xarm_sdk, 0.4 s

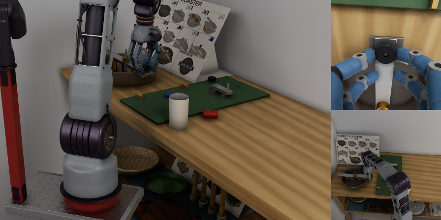R 807 -4 87, 5 5 -100, -81 59 -1, 27, tips 18 -21 147, 18 22 147, -18 19 147, -18 -19 146. Camera -901 -531 656, 89 23 -38, 26 -97 2
arm.set_servo_cartesian([807.0, -3.8, 86.8, -179.4, 3.9, -126.1])
arm.set_gripper_position(180)
arm.move_thumb(18.5, -21.0, 146.6)
arm.move_index(18.4, 21.7, 147.0)
arm.move_middle(-18.4, 18.5, 146.7)
arm.move_ring(-18.4, -18.7, 146.5)

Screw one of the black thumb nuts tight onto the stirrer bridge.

arm.set_servo_cartesian([813.5, -17.2, 86.6, -179.6, 4.5, -179.2])
arm.set_gripper_position(52)
arm.move_thumb(18.1, 4.5, 134.2)
arm.move_index(18.4, -14.0, 127.9)
arm.move_middle(-18.4, -14.5, 129.4)
arm.move_ring(-18.4, 14.2, 129.2)
